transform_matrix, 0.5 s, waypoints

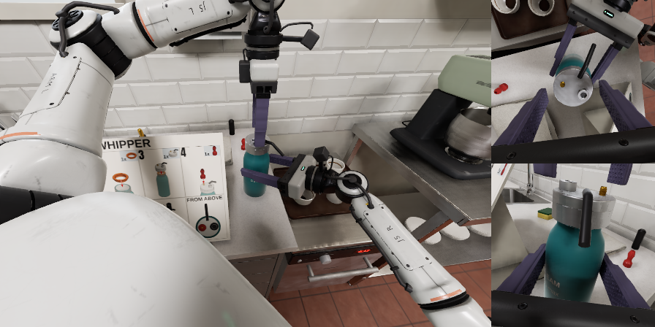R 434 303 1020, -15 96 -21, 99 16 0, 78. L 435 293 1137, 0 0 -100, -72 -70 0, 81. Base. Head 43 41. Camera 132 57 1366, 55 51 -66, 68 -73 0
right matrix: -0.029 0.988 -0.154 0.434 0.211 0.156 0.965 0.303 0.977 -0.005 -0.213 1.020; gripper: 0.078
left matrix: 0.695 -0.719 0.002 0.435 -0.719 -0.695 0.001 0.293 0.001 -0.002 -1.000 1.137; gripper: 0.081
base: 0.000 0.000 0.000
head: 0.745 0.723

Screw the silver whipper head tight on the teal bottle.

right matrix: -0.028 0.988 -0.155 0.433 0.211 0.157 0.965 0.303 0.977 -0.005 -0.213 1.020; gripper: 0.067
left matrix: 0.930 0.369 -0.001 0.435 0.369 -0.930 0.000 0.293 -0.001 0.000 -1.000 1.137
head: 0.737 0.716
